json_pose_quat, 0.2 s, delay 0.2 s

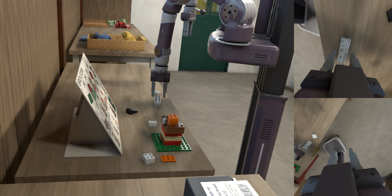R 285 -363 322, 1 0 -100, -33 -94 0, 37. L 363 -17 49, 0 0 -100, 98 22 0, 47. Base. Camera 142 1306 525, 19 -92 -35, -97 -23 7
{"right": {"position": [0.285, -0.363, 0.322], "rotation": [0.001, 0.986, -0.169, 0.003], "gripper": 0.037}, "left": {"position": [0.363, -0.017, 0.049], "rotation": [0.001, 0.626, 0.780, 0.002], "gripper": 0.047}, "base": [0.000, 0.000, 0.000]}

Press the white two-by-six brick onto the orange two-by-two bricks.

{"left": {"position": [0.365, -0.018, 0.021], "rotation": [0.001, 0.630, 0.777, 0.002]}}
